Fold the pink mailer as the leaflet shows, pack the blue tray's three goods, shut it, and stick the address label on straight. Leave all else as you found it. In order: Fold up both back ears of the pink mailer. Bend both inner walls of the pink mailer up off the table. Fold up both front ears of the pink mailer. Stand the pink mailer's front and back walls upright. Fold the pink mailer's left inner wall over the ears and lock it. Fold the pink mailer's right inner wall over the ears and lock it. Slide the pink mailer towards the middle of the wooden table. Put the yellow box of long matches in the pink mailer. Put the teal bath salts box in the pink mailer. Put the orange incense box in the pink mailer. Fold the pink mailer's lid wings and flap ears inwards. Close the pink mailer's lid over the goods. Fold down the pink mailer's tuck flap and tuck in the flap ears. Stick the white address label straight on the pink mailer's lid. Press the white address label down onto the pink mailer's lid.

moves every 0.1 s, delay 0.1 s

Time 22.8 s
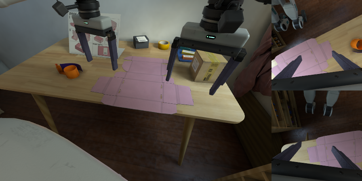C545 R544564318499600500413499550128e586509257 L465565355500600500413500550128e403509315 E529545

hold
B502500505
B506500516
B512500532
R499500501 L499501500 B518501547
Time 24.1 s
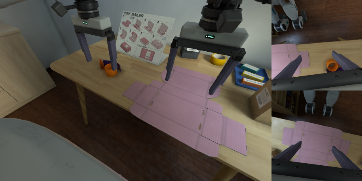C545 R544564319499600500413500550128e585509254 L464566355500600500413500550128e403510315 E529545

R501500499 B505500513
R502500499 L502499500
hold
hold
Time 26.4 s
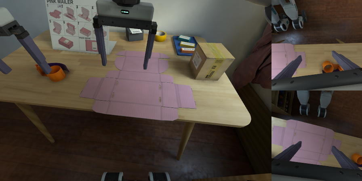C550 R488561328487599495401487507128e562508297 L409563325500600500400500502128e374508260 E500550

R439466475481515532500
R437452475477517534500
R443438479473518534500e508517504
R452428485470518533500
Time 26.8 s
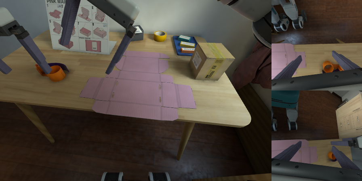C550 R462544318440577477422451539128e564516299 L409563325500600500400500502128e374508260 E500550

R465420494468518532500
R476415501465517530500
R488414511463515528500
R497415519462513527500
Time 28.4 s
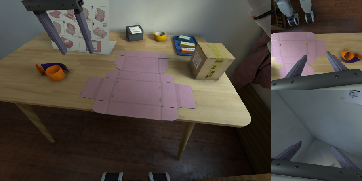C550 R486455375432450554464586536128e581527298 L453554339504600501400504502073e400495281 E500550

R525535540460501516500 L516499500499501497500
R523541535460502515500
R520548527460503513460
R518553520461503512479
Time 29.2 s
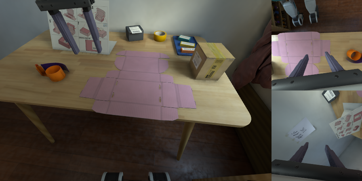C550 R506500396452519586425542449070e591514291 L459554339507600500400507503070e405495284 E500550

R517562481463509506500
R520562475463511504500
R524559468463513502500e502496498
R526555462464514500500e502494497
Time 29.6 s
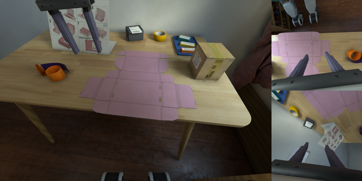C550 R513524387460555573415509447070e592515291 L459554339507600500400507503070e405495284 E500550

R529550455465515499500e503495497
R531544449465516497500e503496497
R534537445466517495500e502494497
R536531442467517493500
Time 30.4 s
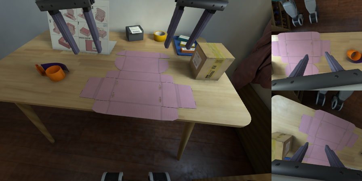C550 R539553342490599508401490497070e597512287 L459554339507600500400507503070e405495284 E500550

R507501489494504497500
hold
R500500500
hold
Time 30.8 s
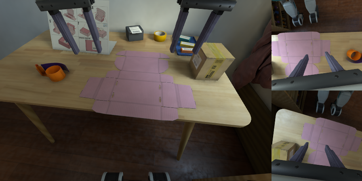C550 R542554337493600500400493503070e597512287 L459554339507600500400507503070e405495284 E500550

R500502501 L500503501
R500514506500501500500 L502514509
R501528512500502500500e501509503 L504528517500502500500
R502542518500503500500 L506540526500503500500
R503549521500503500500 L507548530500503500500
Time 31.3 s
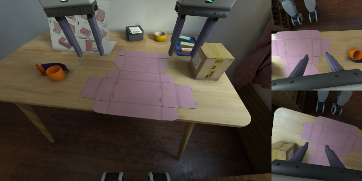C550 R542560340493600500400493504070e597514288 L460560343507600499400507504070e406498287 E500550

R503553523500503500500 L507552532500504500500e520526522
R503553524500504500500 L507552533501504500500e523528521
R503552522500504500500 L508551533501504500500e526532520
R502550521501504500500 L507550532501504500500e528535519
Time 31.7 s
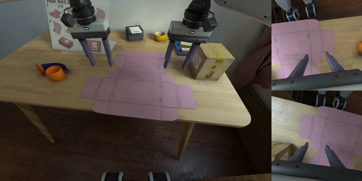C550 R544583350494600500401494510070e595525292 L464582357507600498401507509070e415510297 E500550

R501542517 L506543525e524531514
R500532511501502501500 L505534517501502500500e519525509
R499524506 L504526510e513517505
R498518503 L504520505
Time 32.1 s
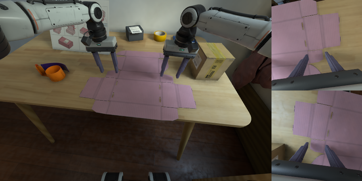C550 R544601357493600501401493514070e592533294 L467601367507600498401507514070e427523303 E500550

R495510501 L505511501
R493502501 L506503499501500500500
R494499500 L507500499
R496496500 L506497499
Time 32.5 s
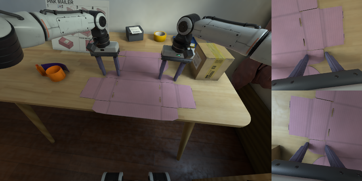C550 R543606358493600501401493514071e590536295 L468606368506600499401506514070e429526304 E500550

R497491500 L504491500
R496487500 L505487499
R494485501 L507485499
R493484501 L508484498
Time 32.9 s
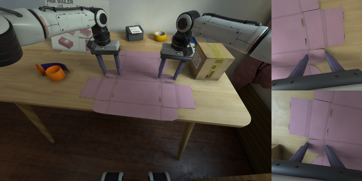C550 R542603358494600501401494515071e590535295 L469603368506600499401506514070e430525303 E500550

R491485501 L510484499
R491488501 L510488498
R498500500e500496500 L502501499
R506513499 L494513500
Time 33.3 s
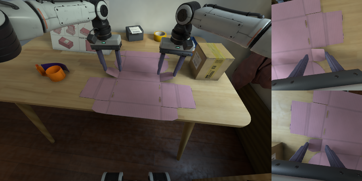C550 R540598358494600501401494515071e588532296 L471597368506600499401506514070e431522303 E500550

R508519499 L492520501e494508501
R507519499 L494519500e495507501
R503514499500500500500 L498513500e499505501
R499507500 L501507500
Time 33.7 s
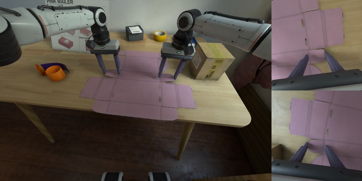C550 R543604358493600501401493514070e590534295 L468604368507600499401507514070e429526303 E500550

R497502500 L503502500
R496499500 L504500499500500499500
R495492501500500504500 L506492499500500496500
R493484501501500508500 L508484499499500492500
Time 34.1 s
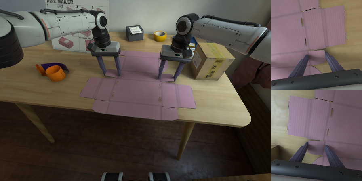C550 R542606358493600501401493514071e590535295 L469606368507600499401507514070e429526304 E500550

R490481501502500509500 L511480499499500490500
R488482501501500509500 L512482498499500491500
R486484501501500508500 L514485498499500492500
R485486502501500506500 L515487498499500494500
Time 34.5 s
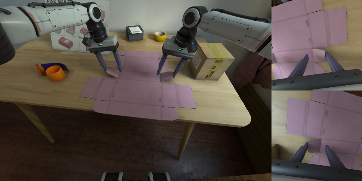C550 R539599358482598503403482514071e593534294 L472599368518598498403519514070e425525303 E500550

R484489502500500504500 L515489498499500497500
R485492502500500502470 L515491498500500499470
R492496501500500499500 L509495499500500500500
R496498501 L504498500500500501500
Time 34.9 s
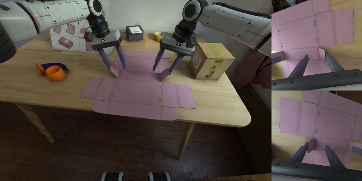C550 R533594359476597503404476514071e591533295 L479594367524597497404524514070e427524303 E500550

R490499501500500499500 L510499499500500501500
R481499502 L519500498e513496500
R478502503500500503500 L522502497500500498500
R479505503501500506500 L521505498499500494500
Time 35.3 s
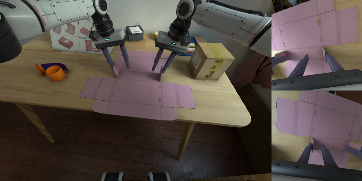C550 R528593360478597503404478514041e587532297 L484593366522597497404523514064e431523303 E500550

R482509502501500507500 L519509498499500493500
R484513502501500507500 L516513498499500493500
R488515502501500507500 L511515499499500493500
R492515501501500506500 L507515499499500493500
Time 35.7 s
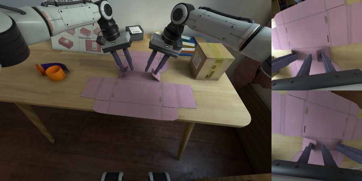C550 R520597361469595505406469514041e585536297 L492597365531595495406531513040e432526304 E500550

R496512500501500504500 L504512500
hold
R504492500500500499500 L497492501501500502500
R509478499499500496500e500483501 L491478501501500504500
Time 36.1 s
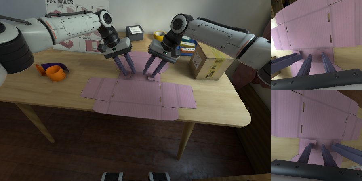C550 R517602361463593506408463513041e587540297 L494602365537593494408537513040e431531304 E500550

R515469498499500493500e499475500 L484469502501500506500
R522466496499500491530 L478466502501500509530
R534469492498500488500 L465469500501500512500e496474494
R545475486498500486500 L453475497501500513500e486474492
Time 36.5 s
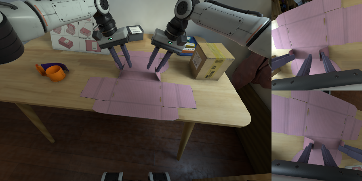C550 R524590360472596505405472514041e587532296 L488590366528596496405528514040e431523303 E500550

R550487478498500488500 L446487490501500511500e469480489
R549499471499500492500 L445499483501500508500e458484486
R547507467499500494500 L447506479500500506500
R544511465499500495500 L450511477500500506500
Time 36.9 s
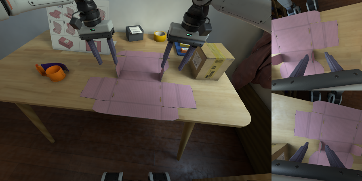C550 R544583350488599503402488514071e598526290 L465584362512599499402512514070e418513298 E500550

R534522464498500497500 L459522473
R523530465 L469529472
R515528471 L478528476
R509521479 L486520482
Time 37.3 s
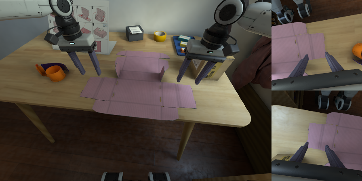C550 R559592335493600501401493515071e614530278 L446592351507600499401507514070e399513290 E500550

R505511489 L494511490
L498504497
hold
hold
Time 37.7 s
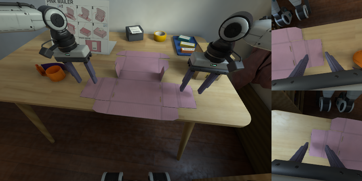C550 R562598329493600501401493515071e618532274 L443598346507600499401507514070e394515288 E500550

R499509501e500499500 L501508501e503500502
R499518501 L502517501e503503503
R499521501 L503521501
R499518500 L503519500
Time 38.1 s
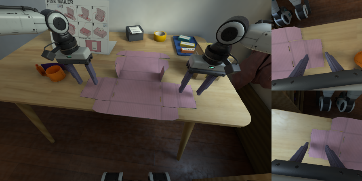C550 R562601329493600501401493515071e618533274 L443601346507600499401507514070e395516288 E500550

R496511501 L505511500
R493503501 L507503500
R494499501 L506500499
R497497501 L505497499
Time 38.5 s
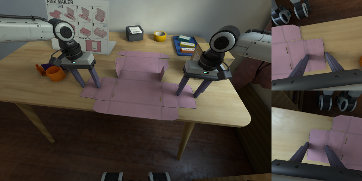C550 R560606330494600501401494515071e617535276 L444606347506600499401506514070e396518290 E500550

R497492501 L504492499
R495487500 L505487500
R493484501 L507485499
R491483501 L510483499
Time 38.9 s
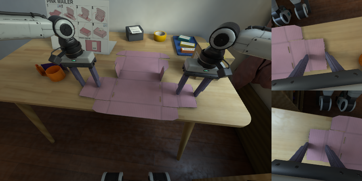C550 R560603330494600500401494515071e616534276 L445604346506600499401506514071e396517290 E500550

R488484501 L513483499
R488487501 L513486499
R496498501 L505498499e500497499
R505512500 L496512500e496503498
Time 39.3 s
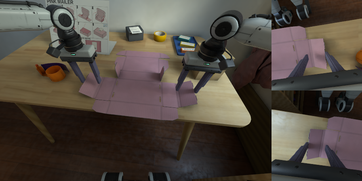C550 R557597330495600500401495515071e615531278 L448597346505600499401505514071e398514290 E500550

R509521499 L492521501
R507521499 L493522501
R503515499 L497515500
R501508500 L500508500
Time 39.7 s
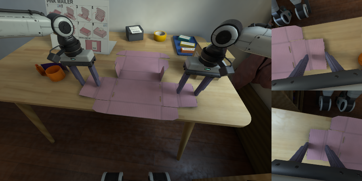C550 R560604330494600501401493515071e617534275 L445604346507600499401507514070e396517290 E500550

R499503500 L501502500
R498499500 L502498500
R498492500501500502500 L503492500500500498500
R497485501501500504500 L504485500500500496500
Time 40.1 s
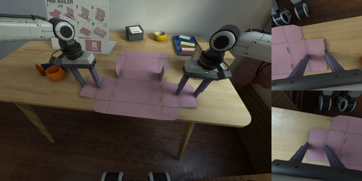C550 R560606330493600501401493515071e617535275 L445606346507600499401507514070e396518290 E500550

R494479501501500506500 L506479499500500494500
R491474501501500507500e503492496 L509474499499500493500
R486471501501500507500e501489498 L514471498499501493500
R482471502501500507500 L518471498499501493500
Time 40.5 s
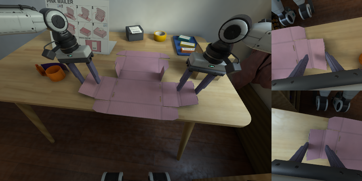C550 R558597330486599502402486515071e619533273 L447597346514599498402514514070e394516288 E500550

R476472503501500507500 L523472497499500493500e504491500
R472474504500499505500 L529474496499500494500e508489502
R468478504500499501500 L532478496500500498500e514488505
R466484504500500498500 L534484496500500502500e521487509
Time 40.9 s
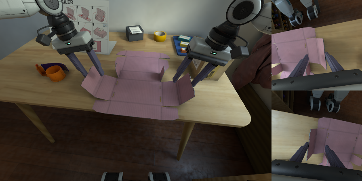C550 R549585331478597503404478514071e616529276 L456585345522597497404523514070e395512288 E500550

R466489505500500495500 L534490496501500506500
R472494504499500493500 L529494496501500507500
R493498501499500495500 L507497499501500505500
R517499498500500497500 L482498502500500503500
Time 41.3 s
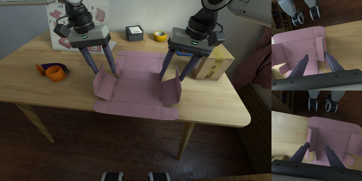C550 R535580333485599502402485514071e604524286 L470580343515599498402515514070e406507292 E500550

R534500496500500497500 L466499504500500503500
R540500493500500496500 L460501503501500504500e483499489
R530500482500500497500e522498481 L466501490e479496484
R515500468500500498500 L478500473500500502500
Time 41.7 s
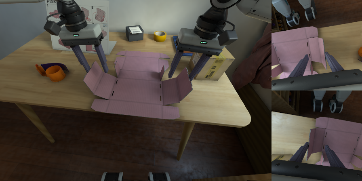C550 R547580331491600502401491514071e610524281 L458580344509600499401509514070e402506289 E500550

R495501456 L493501456500500502500
R481506450499500499500 L507506447
R475522460 L515522455e490499491
R476538475 L517538469e500505503
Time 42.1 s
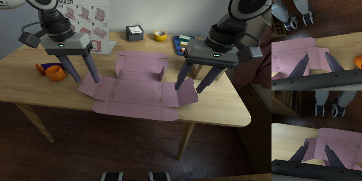C550 R547581314493600502401493514071e616524275 L453581327507600500401507514070e391505280 E500550

R482541488 L514540485e506509510
R488532497 L510532495
R494517500 L506517498
hold
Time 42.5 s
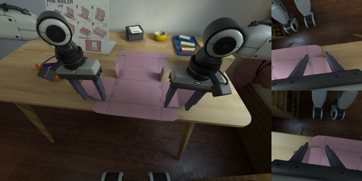C550 R539596307494600501401494514071e613529279 L459596319507600499401507514070e392507283 E500550

L500500500
hold
R500501500 L500502501
R498509500 L501508500
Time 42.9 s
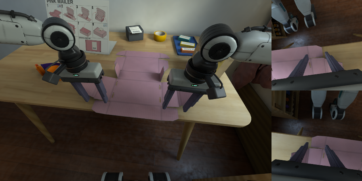C550 R538597307493600501401493514071e613530279 L459598318507600499401507514070e392508283 E500550

R497517499e499504502 L502516499
R497520499 L501520498
R496518499 L502519498
R494511500 L504512498
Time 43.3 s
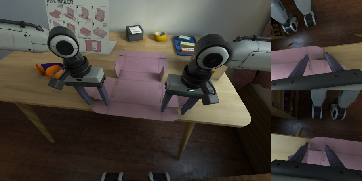C550 R537604307493600501401493514071e612532280 L460604318507600499401507514070e393511285 E500550

R494503501 L506503499
R495499501 L506499499
R496496501 L505497500
R497491500 L504491500
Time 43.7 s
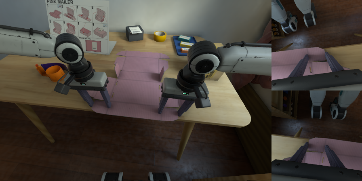C550 R535606307494600501401494514071e610533282 L461606317506600499401506514070e395511287 E500550

R496487500 L505487500
R494485501 L506485499
R492485501 L508484499
R491485501 L510485499e504491499
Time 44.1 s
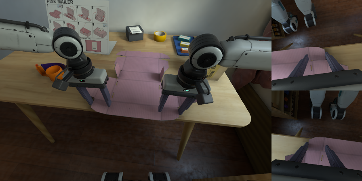C550 R535602307495600501401495515071e610531283 L462602317506600499401506514071e395510286 E500550

R491488501 L509489499
R498501500 L502501500
R506513499 L494513501
R508519499 L492519501
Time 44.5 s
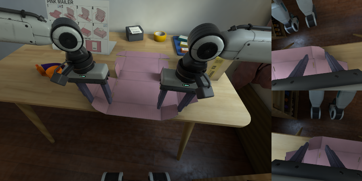C550 R533598307495600501401495515071e608529284 L464598317505600499401505514071e396507286 E500550

R506519499 L494519501
R503514500 L497514501
R499507500 L500507500
R497503500 L503503500
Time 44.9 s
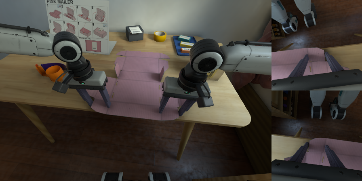C550 R536606307493600501401493514071e611533281 L461606317507600499401507514070e394512286 E500550

R496500500500500501500 L504500500
R495492501500500504500 L506492499499501496500
R493484501501500508500 L508484499499501492500
R490480502502500510500e510494490 L511480499499500490500e487499489
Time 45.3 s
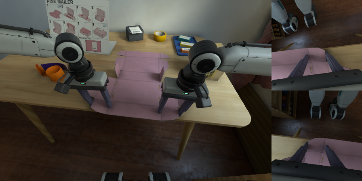C550 R534605307491600501401491515071e611534281 L462605317508600498401508514071e394512286 E500550

R488482502501500510500 L513481499499500490500e490499491
R486484502501500508500 L514484498499500492500e493500494
R486486501501500506500 L514487498499500494500e498499498
R485489501 L514489498
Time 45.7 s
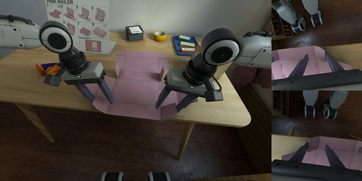C550 R530597308479598503403479515071e614532278 L467597317521598497403521514070e390512283 E500550

R486492502500500501469 L514491499500500499470
R492496502500500499500 L509496499
R496498501 L504499500500500501500
R489499501500500499500 L510499499
